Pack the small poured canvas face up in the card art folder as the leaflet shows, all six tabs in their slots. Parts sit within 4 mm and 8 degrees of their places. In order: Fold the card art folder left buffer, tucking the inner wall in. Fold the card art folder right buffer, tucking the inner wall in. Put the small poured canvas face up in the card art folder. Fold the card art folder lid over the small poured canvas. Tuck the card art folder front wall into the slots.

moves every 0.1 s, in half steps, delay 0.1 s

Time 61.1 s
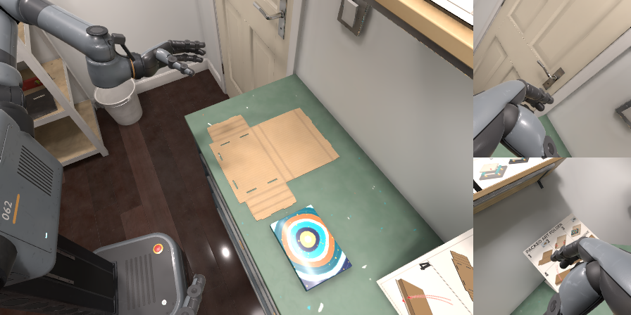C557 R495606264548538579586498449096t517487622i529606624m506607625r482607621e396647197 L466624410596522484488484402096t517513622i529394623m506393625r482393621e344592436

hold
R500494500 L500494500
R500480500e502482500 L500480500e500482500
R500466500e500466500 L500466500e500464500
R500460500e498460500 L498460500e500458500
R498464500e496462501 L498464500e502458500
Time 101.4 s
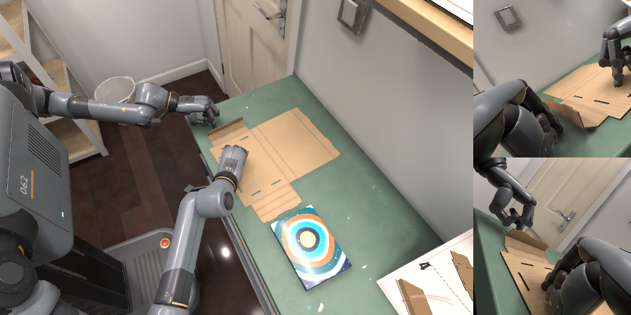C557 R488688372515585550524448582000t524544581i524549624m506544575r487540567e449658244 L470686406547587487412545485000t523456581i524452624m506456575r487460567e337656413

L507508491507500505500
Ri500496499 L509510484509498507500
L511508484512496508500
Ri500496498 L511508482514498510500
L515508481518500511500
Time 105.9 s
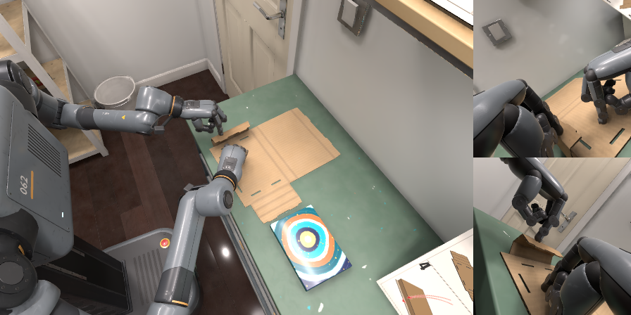C557 R488688373515585550524448582000t524543581i523547624m506544575r487540567e449658245 L477677392546588490412544485000t523456581i523454623m506456575r487460567e347665407

Ri500502500 L508518499i500499501
Ri500502500 L508520499
Ri500503500 L508520499i500498501
Ri500503500 L506516501i500499500e502502498
Ri500504501 Li500502499e500498502
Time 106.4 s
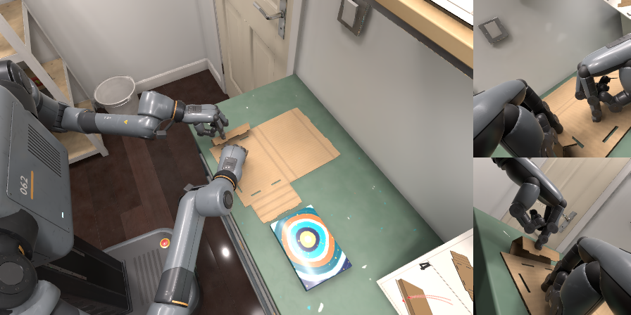C557 R488688373515585550524448582000t524543581i523547624m506544575r487540567e449658245 L478680390546588490412544485000t523456581i524451624m506456575r487460567e348666405

Li500502499
Ri500504501 Li500504499
Ri500505501
L503506506i500505498
Ri500505501 Li500503499
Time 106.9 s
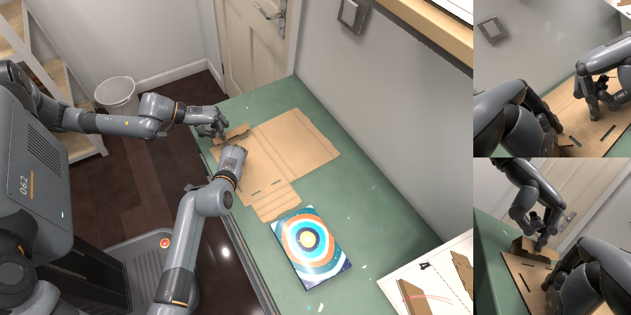C557 R488688373515585550524448582000t524543581i524548624m506544575r487540567e449658245 L478680390546588490411544486000t523456581i524452624m506456575r487460567e348666405

Ri500506501
hold
L503500508i500502499
Ri501506501 L500488512
L495480519
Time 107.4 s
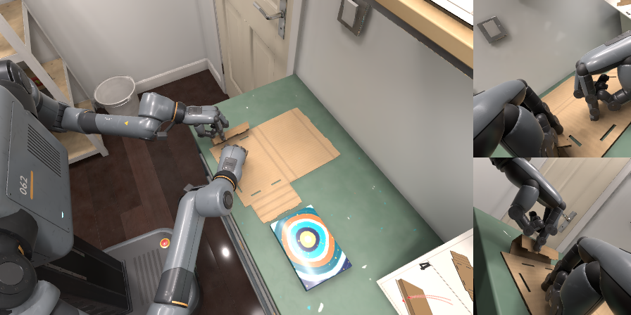C557 R488688373515585550524448582000t524543581i524548624m506544575r487540567e449658245 L478680390546588490411544485000t523456581i523453624m506456575r487460567e348666405

Ri501507501 L492478524496500499500i500503499
L491484528i500501500
L489494532496500499500
L491502530496500499500i500499501
Ri501507501 L497504519
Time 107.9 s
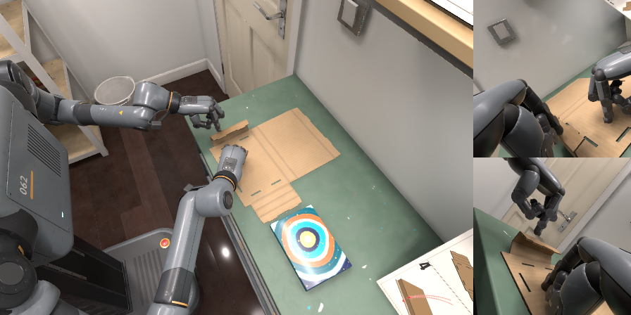C557 R488688373515585550524448582000t524544581i524549624m506544575r487540567e449658245 L474675396546588488412545484000t523456581i523454624m506456575r487460567e344662410

Ri501508501
hold
hold
L504510501505500503500
L506514499511500506500
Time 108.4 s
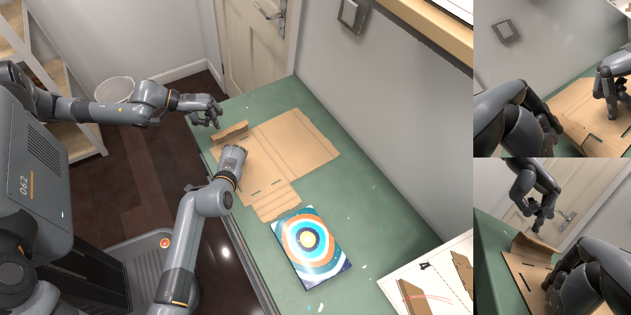C557 R488688373515585550524448582000t524544581i524549624m506544575r487540567e449658245 L474675397547588488412545484000t523456581i523453624m506456575r487460567e343661410

L508514501509500505500
L508514501505500503500
Ri501508502 L510512496507500505500
L510508490512500508500
L512508490514500510500
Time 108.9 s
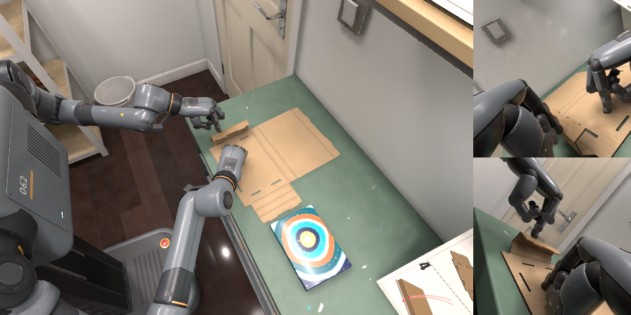C557 R488688373515585550524448582000t524544581i524549624m506544575r487540567e449658245 L475677395543590496410542488000t523456581i523453624m506456575r487460567e346662410

L511508492514500510500
L509508494512500510500
L509508494514500510500
L513510492518500511500
L514512489520498513500
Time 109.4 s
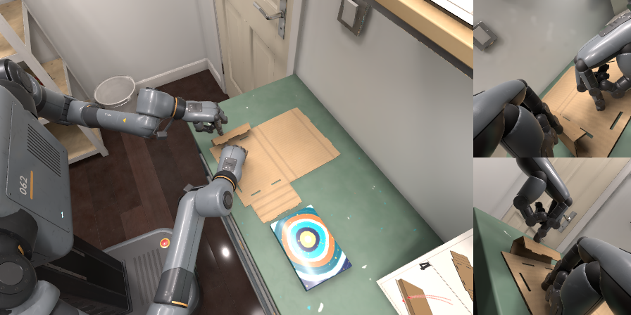C557 R488688373515585550524448582000t524544581i524549625m506544575r487540567e449658245 L476677392535593510407536494000t523456581i524452624m506456575r487460567e353664411

L512514490520498513500
L511516492518500513500
L508514499512500508500
Ri501507501
hold
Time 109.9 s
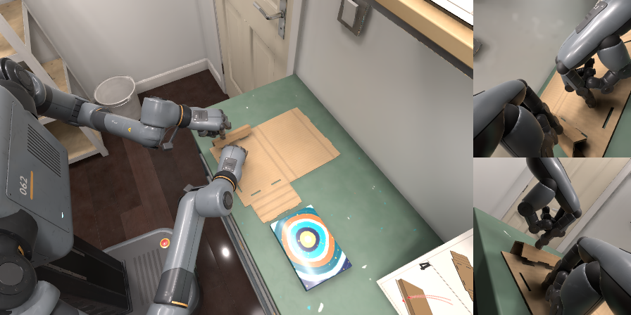C557 R488688373515585550524448582000t524544581i524550625m506544575r487540567e449658245 L478678390527593524404529498000t523456581i523453624m506456575r487460567e362665410

hold
L503512506501500504500
L505516503
L505518503501500504500i500501499
L505516505
L505516505498500500500
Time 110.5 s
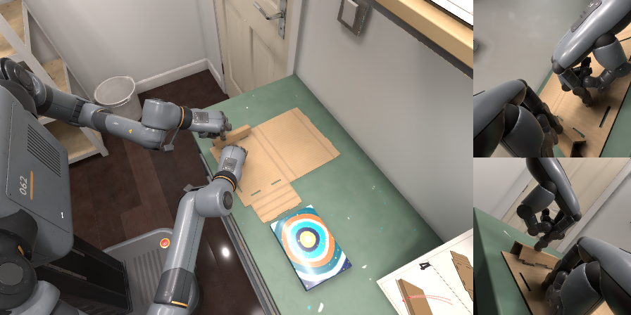C557 R488688373515585550524448582000t524544581i524550625m506544575r487540567e449658245 L478679389526593526404527499000t523456581i524452624m506456575r487460567e363665410

L505514503496500499500
L505514503494500499500
L505514503491500497500e490498504
L505514503489500498500e488498502
L503516504491500497500e487502498
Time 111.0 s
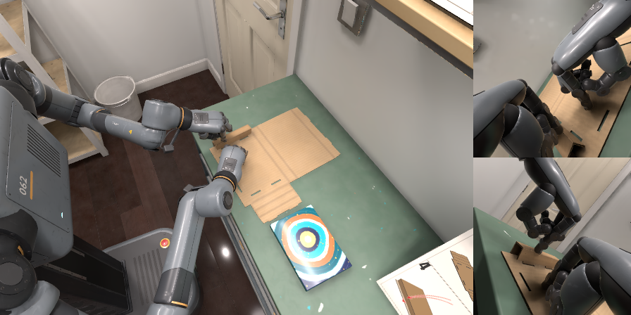C557 R488688373515585550524448582000t524544581i524550625m506544575r487540567e449658245 L479680388529593521405530497000t523457581i523453624m506456575r487460567e362666410

L503518506494500499500e491502495
Ri501507501 L503520506
hold
hold
L503518506
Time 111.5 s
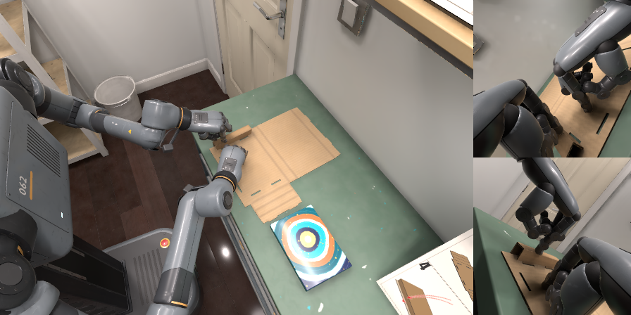C557 R488688373515585550524448582000t524544581i524550625m506544575r487540567e449658245 L479680388531593519405532496000t523457581i523453624m506456575r487460567e360666410

L503516506i500500499
Ri501506501 L505514505
L505512505i500500499
Li500499500
L503510504i500498500
Li500498500
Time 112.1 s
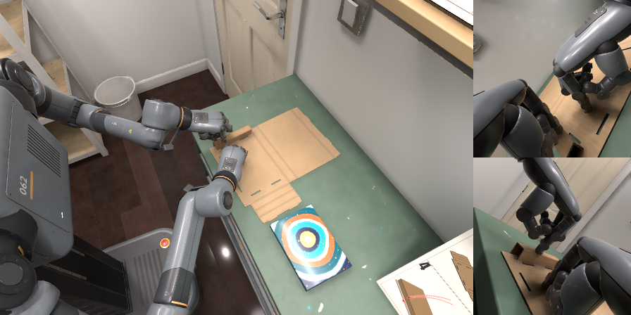C557 R488688373515585550524448582000t524544581i524550625m506544575r487540567e449658245 L479680388530593518405531496000t523457581i523453624m506456575r487460567e361666410

Li500498500
Li500497500
hold
Li500497500
Li500497500
L505508505i500496500
hold
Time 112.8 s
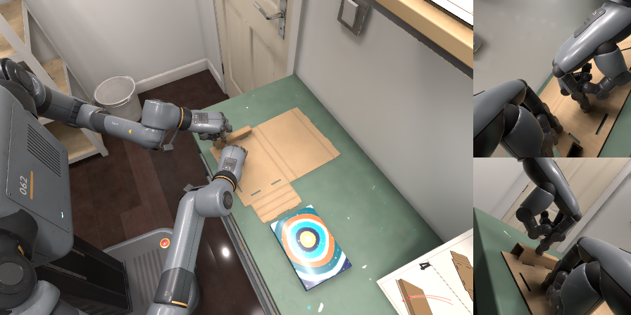C557 R488688373515585550524448582000t524544581i524549625m506544575r487540567e449658245 L479680387530594518405531496000t523457581i524452624m506456575r487460567e361666410

L505506505i500496501
hold
Li500495501
L505510505
L505514505
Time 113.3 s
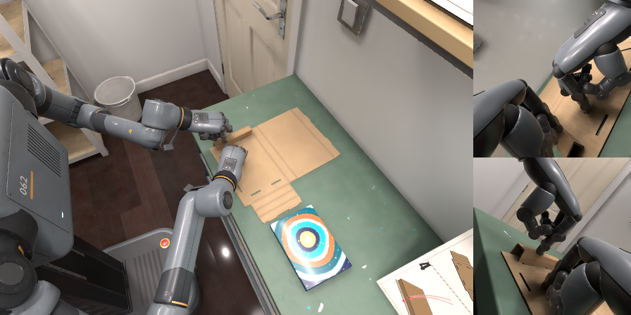C557 R488688373515585550524448582000t524544581i524549625m506544575r487540567e449658245 L479680387530594518405531496000t523457581i524452624m506456575r487460567e361666410

L503516506
L503518508
hold
Li500495501
hold
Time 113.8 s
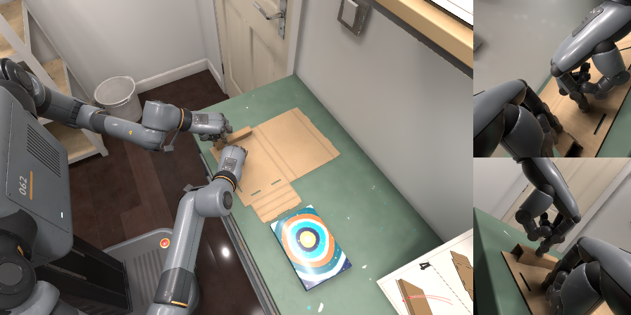C557 R488688373515585550524448582000t524544581i524550625m506544575r487540567e449658245 L479681387531593518405532496000t523456581i524451624m506456575r487460567e361666409

hold
L505520507
L505522507
L503522508
hold
L505512507
L505500507498500502500
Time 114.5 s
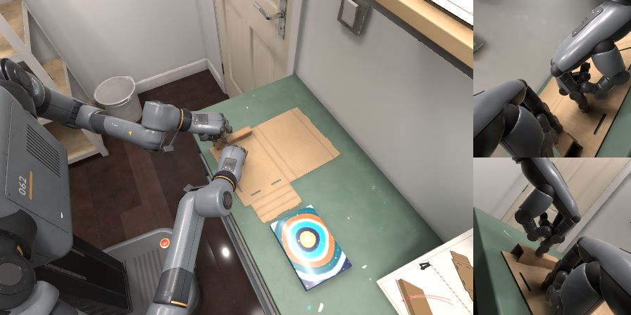C557 R488688373515585550524448582000t524544581i524550625m506544575r487540567e449658245 L479681387531593518405532496000t523456581i524451624m506456575r487460567e360666409

L504484510489500496500
L502470510482500491500
L499478508487500494500i500501500
Li500502499
hold
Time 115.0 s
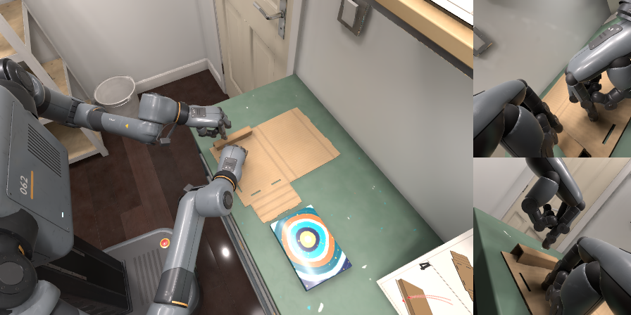C557 R488688373515585550524448582000t524544581i524549624m506544575r487540567e449658245 L479676388534593510407535494000t523456581i524450625m506456575r487460567e359666409

L505504505i500502499
hold
hold
R499516508
R503496504 L506504501498502498500
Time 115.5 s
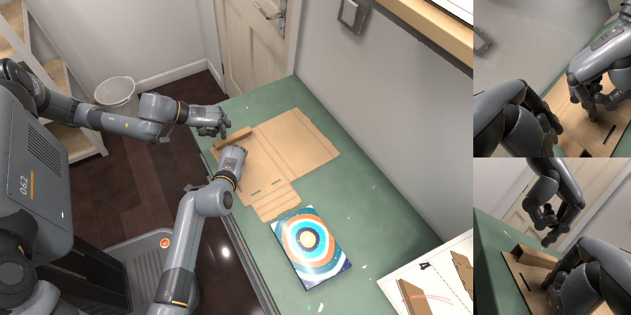C557 R488688373515586550524448582000t524544581i524550625m506544575r487540567e449658245 L479676388534593510407535493000t523456581i523453623m506456575r487460567e359666410

R510482488494504501500 L522506474495514495500
R522472462494510501500i500504500 L535508441494528491500
R535476431494516501500i500498499 L540506424494534487500
R544488413492518503500i500496499e492470441 L542506422493534485500
R549494408492520503500e490464439 L542508426494534487500
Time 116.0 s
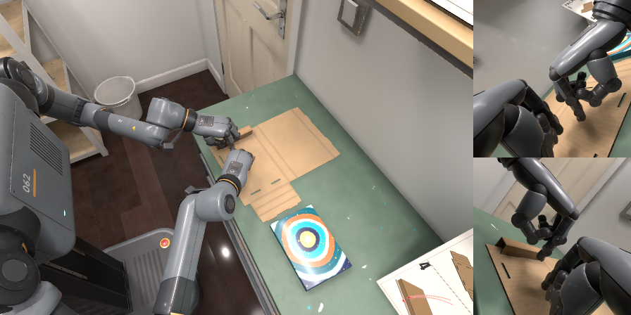C557 R494683362517588543532453582000t524544581i524549624m506544575r487540567e450655239 L487677375542591498410542510000t523456581i523453623m506456575r487460567e363666410

R550494410490520502500 L543510428494534487500
R548494411490520502500 L543510428491534485500
R548496413490522502500 L541508430492534487500
R546500415490520502500 L543506428492534487500
R542508424492518501500 L543508430492532487500
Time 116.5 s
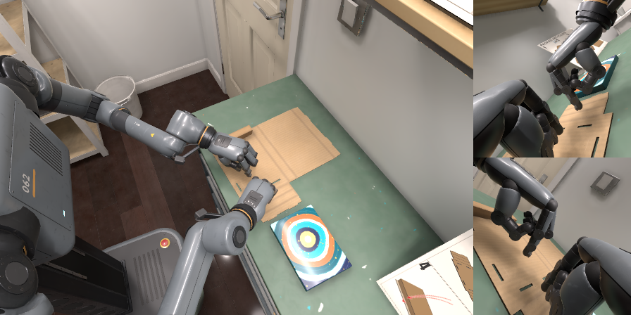C557 R508681337523592531549461578000t524544581i524548624m506544575r487540567e446645223 L499679354549584478423554535000t523456581i523453623m506456575r487460567e376664412

R526522453494510501500 L537516441494528487500
R511534482496504499500 L529524455494522491500
R504536497 L516534475497514494500
R500530500 L507540491
R498522498 L501544496
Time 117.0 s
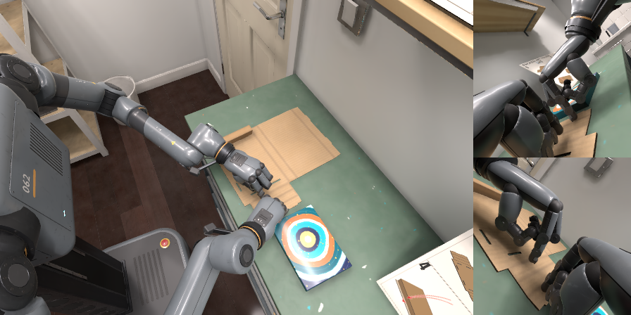C557 R513687328525593527554463576000t524544581i523547624m506544575r487540567e443644220 L507685341550579465436562546000t523456581i523453623m506456575r487460567e390659414

R500522498496500503500i500499500 L503542495
L504536499i500497501
R500522502 L504536499
Ri500497499 Li500498501
R500522500 L507534495i500503499
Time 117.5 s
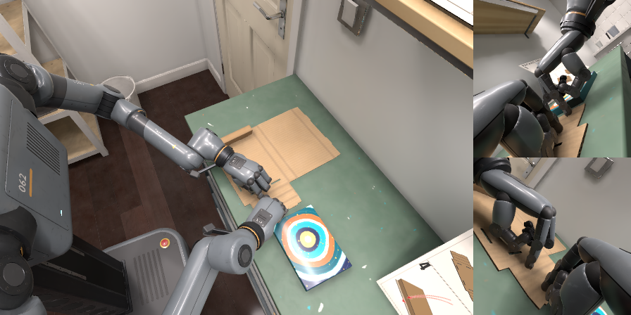C557 R513687328526593526554463576000t524544581i524549624m506544575r487540567e443644220 L506687341552577463438564546000t523456581i524451624m506456575r487460567e390660413

R500522502i500497499 L508534497
R494522511499502504500i500496499 L501534508503500506500i500502499
R488522522 L495534521503502506500i500504499
R479522532499502504500 L493532530
R473522541 L490528536i499512496
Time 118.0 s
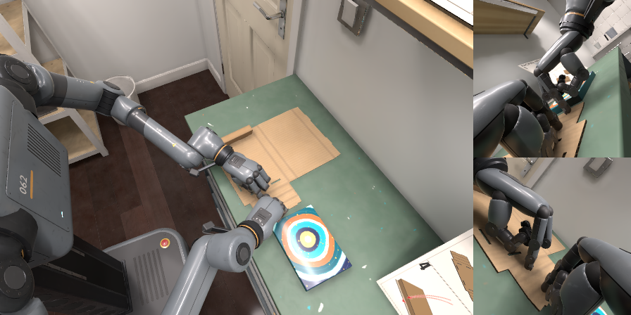C557 R513687329527593526555463575000t524544581i523546623m506544575r487540567e442646221 L505688342551577462439564547000t523456581i524446626m506456575r487460567e390659415

R471522542499502504500i500498499 L488528539503502506500i499510496
R478522538 L490530536i499508497
R486522527i500499500 L496530525i499509496
Li499508497
R495524507
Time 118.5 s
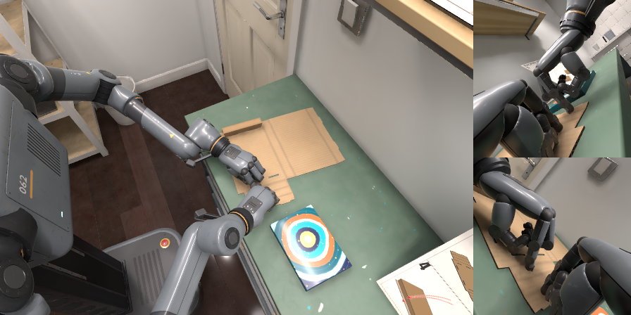C557 R508687336527593525557463574000t524544581i523542622m506544575r487540567e441652226 L502688349550577461439564547000t523456581i524449625m506456575r487460567e388654422

Ri500503501 Li499509497
R495520507i500504502 L503532508
R496508503i500506502 L507534503i499511496
R497492494499502504500 L508536501i499513495
R503482479501508504500i500505502 L508538501i499513495
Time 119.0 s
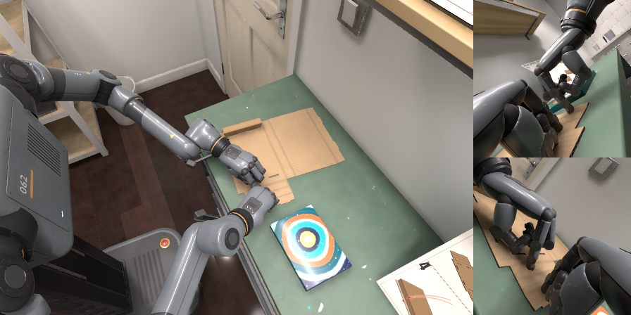C557 R507687335526593525557464574000t524544581i523545623m506544575r487540567e441652226 L502688348551577461439564547000t523456581i524450625m506456575r487460567e388654422

R512482463502516502500i500501501 Li499513495
R515500457501522504500i500499500 L505538503
R514514463497520507500 L505538503505500505500
R511526482493512509500 L505540503
R508532499491504510500
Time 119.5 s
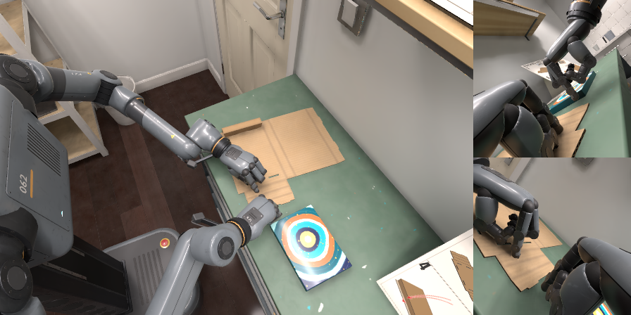C557 R509685326526594520569467565000t524544581i524548624m506544575r487540567e436652222 L503687348550577461440564548000t523457581i523453624m506456575r487460567e389654421

R506522509495500507500e515500508 Li499510496
R500510514501500504500e510502509
R499510518503500504500i500499500 L503540506
R499510518
R500510514502500502500
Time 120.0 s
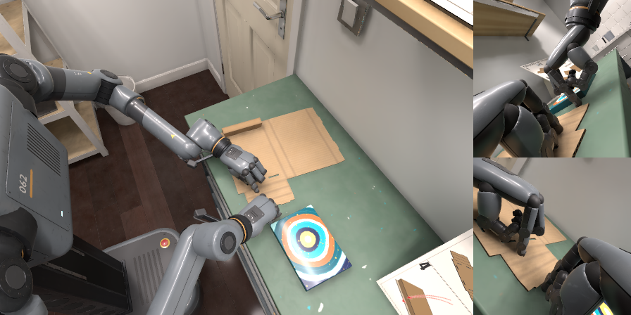C557 R508687328523596519571470564000t524544581i523547624m506544575r487540567e438652224 L503687348550577461440564548000t523456581i523453624m506456575r487460567e389653422

L503540506
Ri500501500
Li499511495
R500510510498498502500
R496510515496498503500i500503501 L504540501505496505500
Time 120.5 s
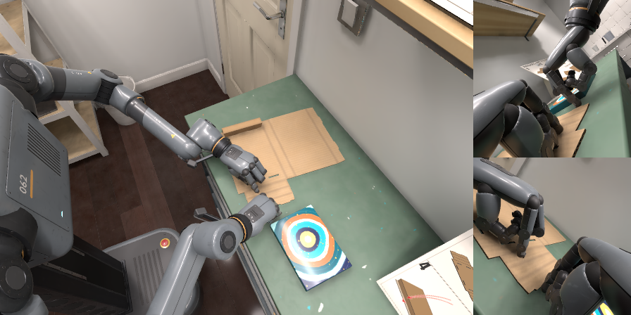C557 R508687328523595519571470564000t524544581i523546623m506544575r487540567e437653225 L503687348550577460440564548000t523456581i523453624m506456575r487460567e389653422

R493508519496500501500i500504502 L506540499
R493506517507500505500 L506542497
R494502515522498508500i500504502 L504542497
R494498515532498511500
R492496514536498510500i500504501 Li499507497
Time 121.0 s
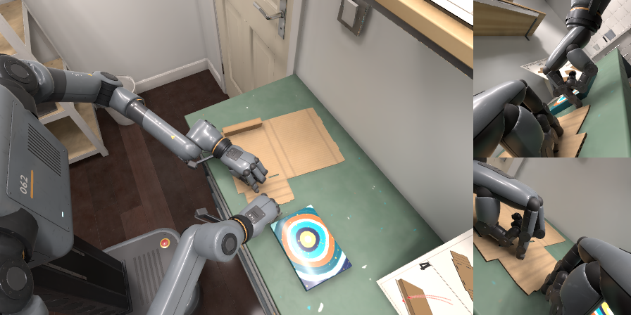C557 R509687329521594525572467561000t524544581i523543622m506544575r487540567e437654225 L503687347551577461439564547000t523456581i523457622m506456575r487460567e389654421

R492498515525498506500i500505502
Ri501506502 Li500505498
Ri501508503
Ri501510503 Li500505498
R495500519506498501500i501508503
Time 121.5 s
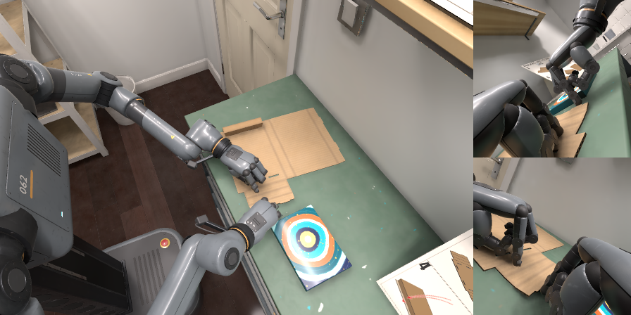C557 R508686329518591537573462557000t524542581i523542622m506544575r487540567e432654223 L503687348551577462439564548000t523457581i523456623m506456575r487460567e389654421

R493500521519500503500i501510503
R492500522529502503500i501508503 Li500504498
R491500520531502501500i501510503
R493500521529502501500i501510503 L504544497
R493506521i501512504
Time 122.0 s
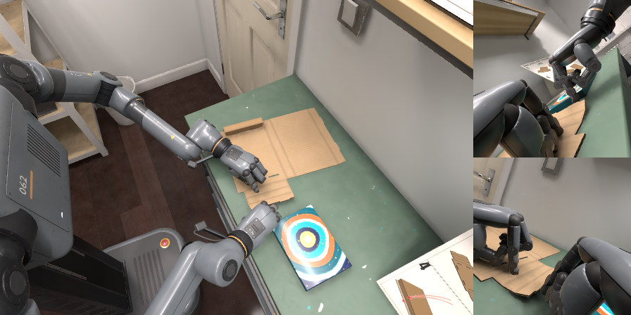C557 R507685329519583552574453548000t524543581i523543622m506544575r487540567e426657224 L503687348551577462439563548000t523458581i523456622m506456575r487460567e389654421

Ri501511503 Li500503499
R498510523504500501500i501511503 Li500502499
hold
Ri501511503
Ri501512503 Li500501500
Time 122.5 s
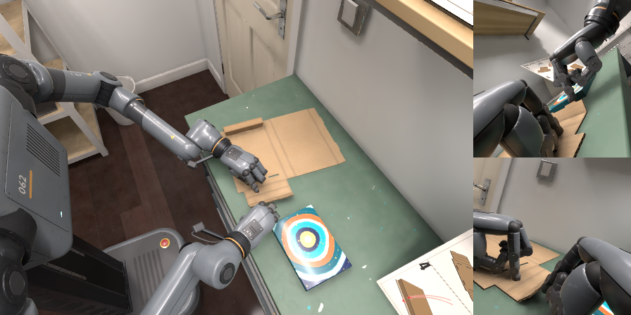C557 R506684331520580557575450544000t524543581i523545623m506544575r487540567e422659225 L503687348551577462439564548000t523458581i523455623m506456575r487460567e389654421

Ri501512503
R507516505i501511503 L505542495503500506500i500501500
Ri501509502 Li500501500
hold
R509508503i500499500 Li500501500
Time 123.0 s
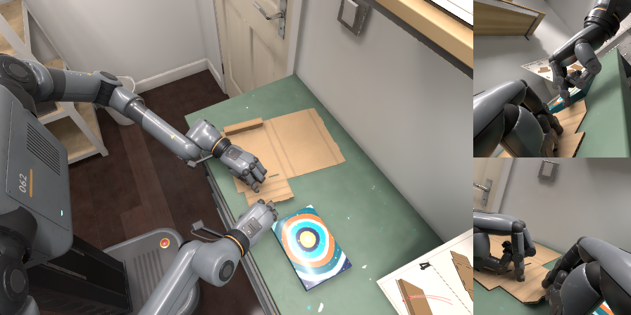C557 R506685332519580557575451545000t524544581i524554626m506544575r487540567e422660225 L503687348551577461439564548000t523457581i523454623m506456575r487460567e389654421

Ri500495498
R507500495i499494498 Li500501500
R507488493502500502500 L506542497
R510484488507500503500i500497499
R514494475509500505500i500499500 L504540499
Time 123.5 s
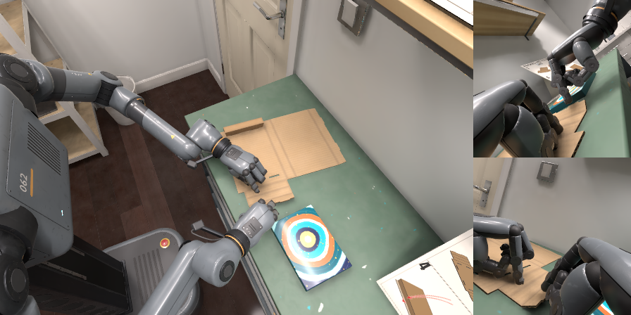C557 R506683331519579558575450544000t524544581i524548624m506544575r487540567e422660225 L503687348551577461440564548000t523456581i523453624m506456575r487460567e389654421

R515506471509500505500 Li500501500
R511508482507500503500
L504540499
R506506501
hold
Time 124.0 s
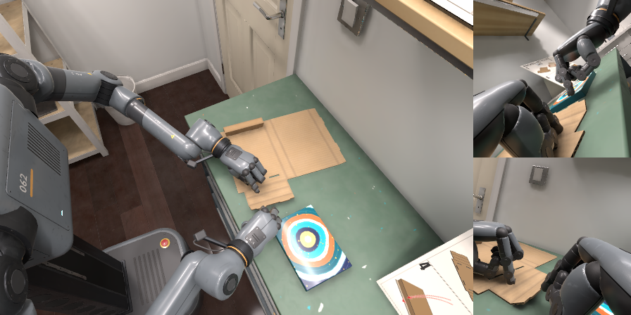C557 R507682327517576562576449541000t524544581i524548624m506544575r487540567e422657221 L503687348551577461440564548000t523456581i524452624m506456575r487460567e389654421

R508506501 L506540499i500503499
R507510503
R505516505
R507516505 Li500504498
R507514505
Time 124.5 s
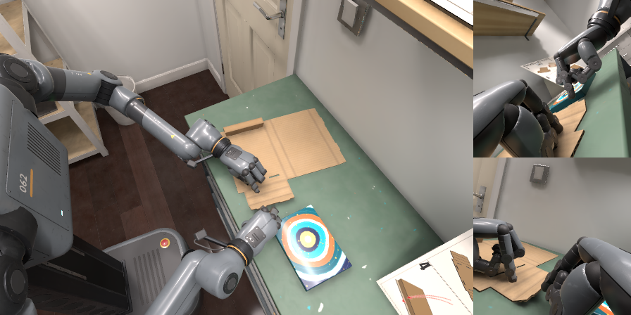C557 R507684328517577562576450541000t524544581i524548624m506544575r487540567e421658222 L503688348551577461440564548000t523456581i524451624m506456575r487460567e389654421

hold
Li500502499
Li500501500
Li499506498
hold
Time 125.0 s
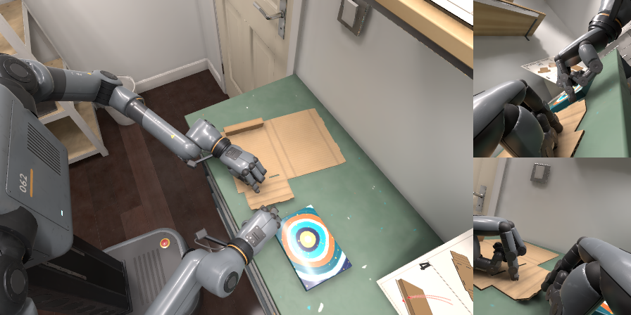C557 R507685328517577562576449541000t524544581i524548624m506544575r487540567e421658223 L503688348551577461440564548000t523456581i524450625m506456575r487460567e389654421

hold
R508508499
R510510498 Li499507497
R512508500
R510506500
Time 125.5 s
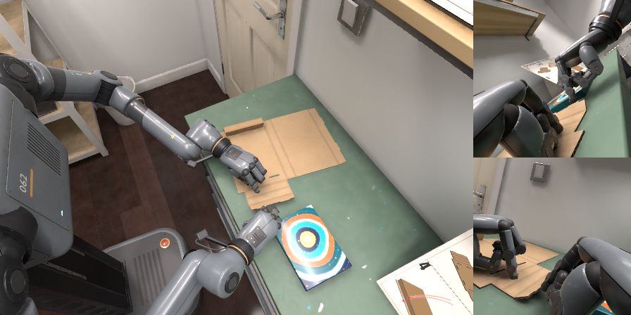C557 R508686328517577562576450541000t524544581i524548624m506544575r487540567e422658223 L503687348551577461440564548000t523456581i524452624m506456575r487460567e389654421

Li499508497
hold
hold
R504504501
R505504505
R505506507
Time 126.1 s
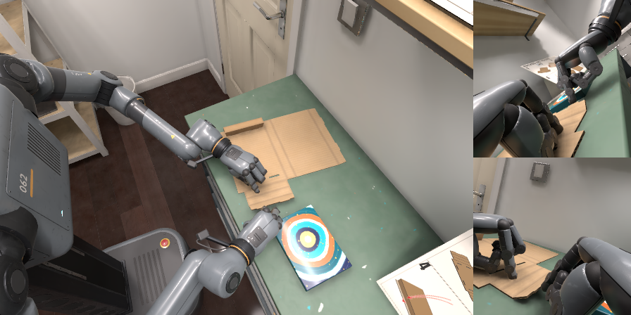C557 R508686328517577562576449541000t524544581i524548624m506544575r487540567e422658223 L503687348551577461440564548000t523456581i524452624m506456575r487460567e389654421

R503508508
R502508510
R502510512 Li499508497
R504506510i500499499
R505502505i500498499
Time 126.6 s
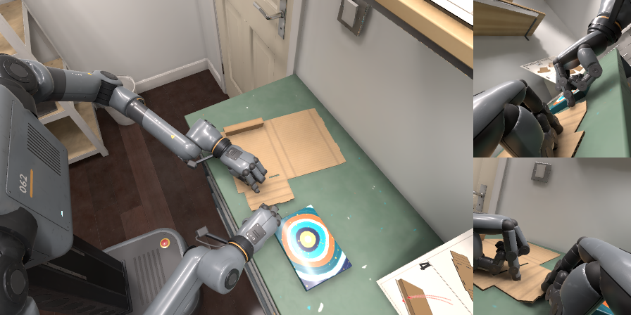C557 R508686331517576562576449541000t524544581i524548624m506544575r487540567e422660225 L503687348551577461440564548000t523456581i524453624m506456575r487460567e389654421

R505500505498500500500
R505498505496500499500
R503496508496500499500i500501501
R503496508496500501500
R505500505i500499500
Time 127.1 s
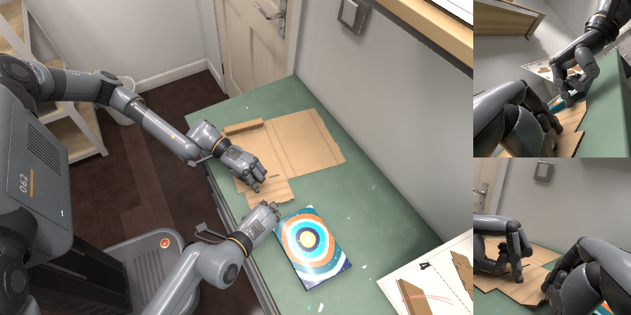C557 R507685332518578560575450542000t524544581i523547623m506544575r487540567e422661226 L503687348551577461440564548000t523456581i524453624m506456575r487460567e389654421

Ri500499500
R506504499500500500500
R506504499
R506504499498500500500 L504538501i499509496
R509502490492500499500 L504522501
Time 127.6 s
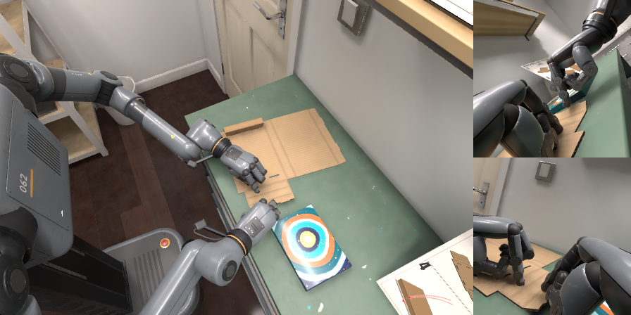C557 R507685333518578559575450543000t524544581i524548624m506544575r487540567e422661227 L503687348551577461440564548000t523456581i524453624m506456575r487460567e389654421

R511500480485500496500 L504504501
R512504476483500495500 L508494497503506504500
R508512478483500495500 L507486491502516502500i499508496
R502520489487500496500 L506488485500526500500i500505498
R500524498489500498500 L505496483500530500500i500498501
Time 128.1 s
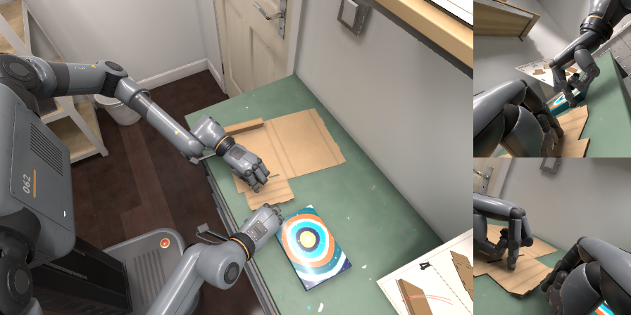C557 R509686327522585548574453549000t524544581i524547624m506544575r487540567e424658223 L504685346546579458442562554000t523456581i523459621m506456575r487460567e394648425

R500516500 L505510491500520500500i500495502
L503522495i500497501
L501534494
R500506500502500500500 L499540494i500498501
R499506506511500504500 L499542496
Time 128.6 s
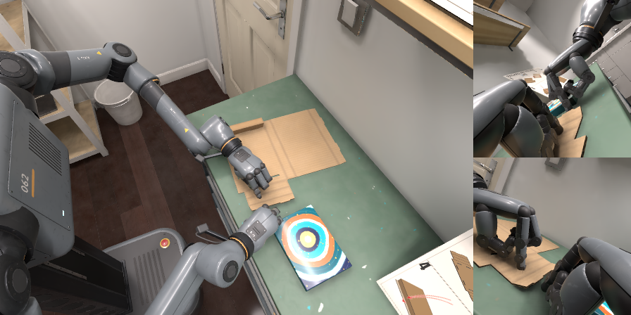C557 R509688327522586546573454551000t524544581i524548624m506544575r487540567e425658224 L505688343542577452450563559000t523457581i523453624m506456575r487460567e405635428

R502506510519502507500
R504504511519502507500 L503538491i500502499
R502500512513500504500
R500496514 Li500502499
R501494518
